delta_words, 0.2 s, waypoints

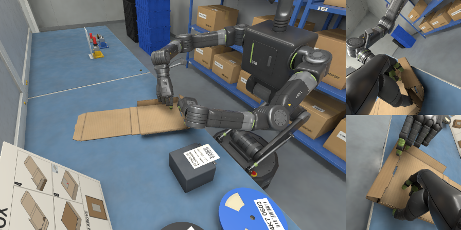R -3 563 794, 9 98 18, 12 17 -98, 36, tips 15 9 125, 16 77 126, 6 44 71, -10 41 63, -21 40 57. L 71 539 680, -19 89 42, -6 42 -91, 43, tips 15 -7 124, 15 -87 125, 6 -43 74, -10 -40 66, -21 -39 59. Base. Camera 1386, 1 62 78, 100 -2 0

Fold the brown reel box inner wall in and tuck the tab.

R right 1 down 5 near 1 tipaway 1 close 26t501523497i501489497m500500498r500500498l500500498 L down 1 tipaway 0 close 1t500500500i500501500m500500499r500499499l500500500 B500500500
